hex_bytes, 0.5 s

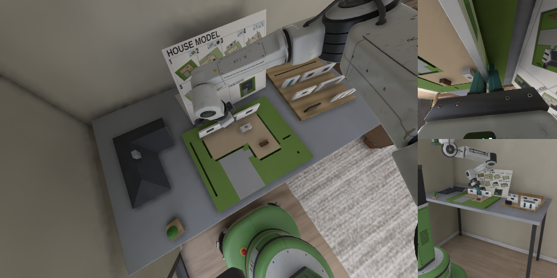R 95 520 292, 47 85 24, -46 0 89, 12. Base. Head -29 69. Camera 1348, 0 93 36, 100 0 0

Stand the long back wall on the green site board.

7FD80280C7FA7F4804B78800800800800800
